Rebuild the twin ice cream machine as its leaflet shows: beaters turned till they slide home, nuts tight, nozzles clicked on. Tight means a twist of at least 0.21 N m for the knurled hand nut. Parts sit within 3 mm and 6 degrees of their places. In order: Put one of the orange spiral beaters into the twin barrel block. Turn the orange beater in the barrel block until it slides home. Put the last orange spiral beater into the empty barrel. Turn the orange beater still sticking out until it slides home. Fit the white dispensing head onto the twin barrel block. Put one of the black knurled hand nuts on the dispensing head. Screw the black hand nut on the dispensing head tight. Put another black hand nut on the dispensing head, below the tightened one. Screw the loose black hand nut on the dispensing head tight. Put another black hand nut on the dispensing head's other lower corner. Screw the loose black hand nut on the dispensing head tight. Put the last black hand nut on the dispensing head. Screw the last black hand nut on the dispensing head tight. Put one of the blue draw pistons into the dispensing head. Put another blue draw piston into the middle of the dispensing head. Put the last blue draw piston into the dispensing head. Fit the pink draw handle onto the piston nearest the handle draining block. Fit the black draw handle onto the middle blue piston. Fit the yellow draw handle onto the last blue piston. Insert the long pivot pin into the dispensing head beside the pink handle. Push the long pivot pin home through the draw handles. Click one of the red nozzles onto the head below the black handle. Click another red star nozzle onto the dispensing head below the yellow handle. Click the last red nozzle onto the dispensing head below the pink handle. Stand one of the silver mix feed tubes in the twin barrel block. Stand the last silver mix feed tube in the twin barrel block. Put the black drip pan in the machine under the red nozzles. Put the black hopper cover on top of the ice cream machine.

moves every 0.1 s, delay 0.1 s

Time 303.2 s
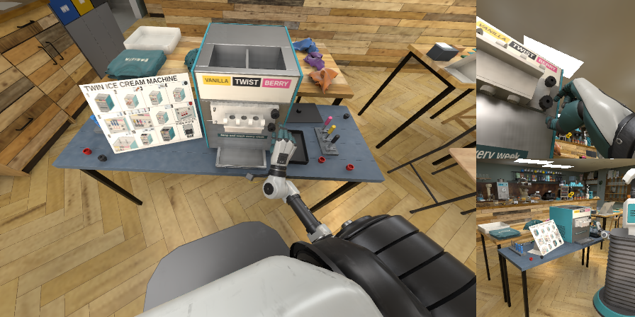C557 R538605357503500600518402499022t515520624i515572625m506543574r490540566l479539559e575623244 E480552

R472492500i500501500
R471496500
R477510500t507507500
R487526501t505507500i500504501
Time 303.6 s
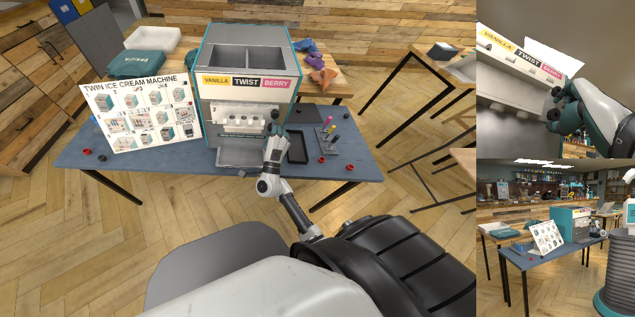C557 R529603357503500600518402499024t514518624i515571625m506543574r490540566l478539559e564627243 E480552

R504528500t501502500
R518516500t499500500
R526506499
R530502499t499499500i499495499
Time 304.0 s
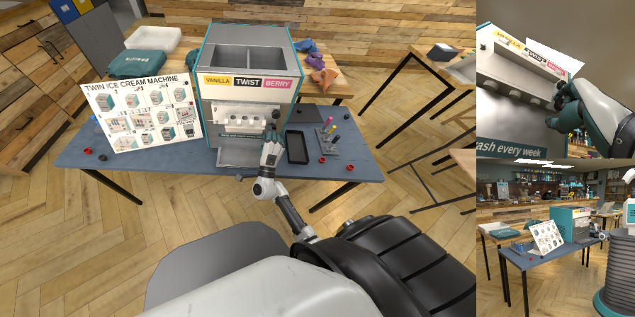C557 R532611357503499600518402498026t516521624i517581626m506543574r490540566l478539559e569626244 E480552

R524487499i499488498
R511470500i500488498
R492470500i499498500
R479483500i499501501
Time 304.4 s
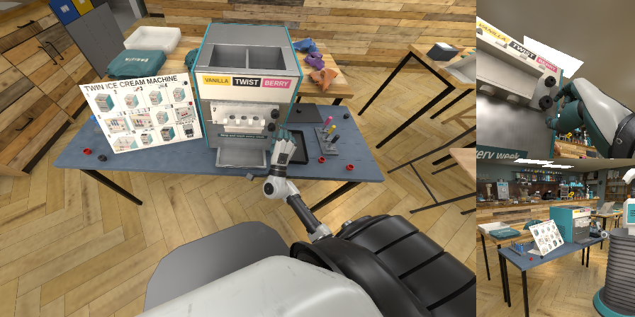C557 R538605357503500600518402499022t515520624i516571624m506543574r490540566l478539559e575623244 E480552

R472492500
R471495500t506504500i500501500
R476510500t508507500
R487527501t505507500i500505500
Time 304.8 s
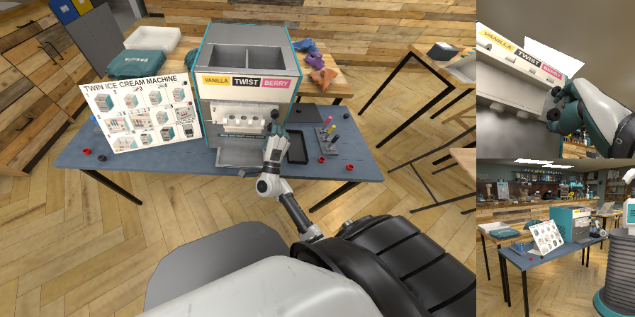C557 R529603357503500600518402499024t514518624i515571625m506543574r490540566l478539559e564627243 E480552

R504529500t501501500i500502500
R518516500t499500500
R527506499t498499500i500499500
R530502499i499496500
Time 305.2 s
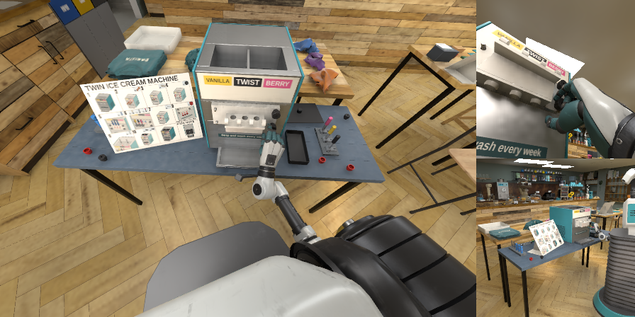C557 R531611358503499600518402498026t516521624i518581626m506543574r490540566l478539559e569626244 E480552

R524487499i498488499
R511470500i499488499
R492469500i499497500
R479482500i500501500
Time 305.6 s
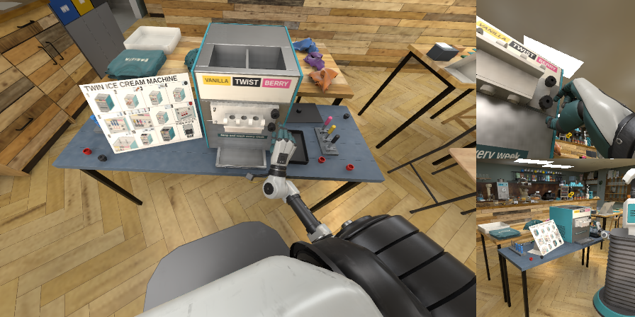C557 R538605357503500600518402499022t515521624i515571625m506543574r490540566l478539559e575623244 E480552

R472492500i500502500
R471496500t507504500
R476510501t509507500
R486526501t506507500i500505501
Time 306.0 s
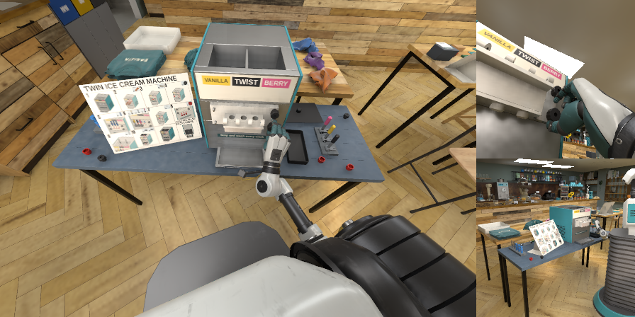C557 R529603357503500600518402499024t514518624i515571625m506543574r490540566l478539559e564627243 E480552

R504529500t500501500i500502500
R519517499
R527506499t498499500i500499500
R530501499
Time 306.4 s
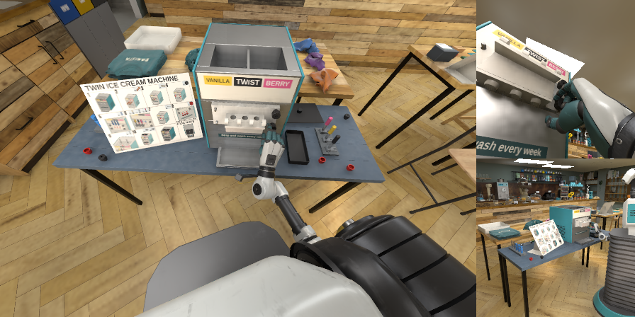C557 R532612358503499600518402498026t516521624i518581626m506543574r490540566l478539559e569626244 E480552

R524487500i497487499
R511470500i499488499
R492469500i500497500
R479482499i500501500
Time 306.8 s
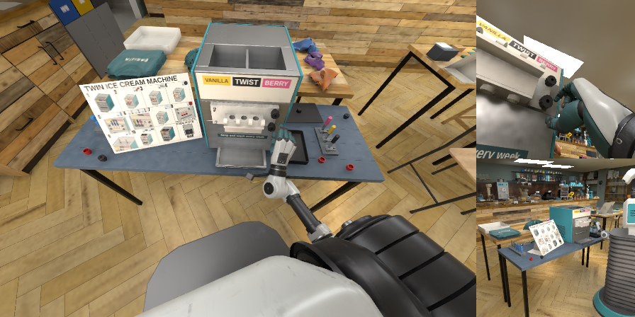C557 R538605358503500600518402499022t515520624i515571625m506543574r490540566l478539559e575623244 E480552

R472492500
R472493500t506504500
R478492501t508507500i501503501
Rt506508499
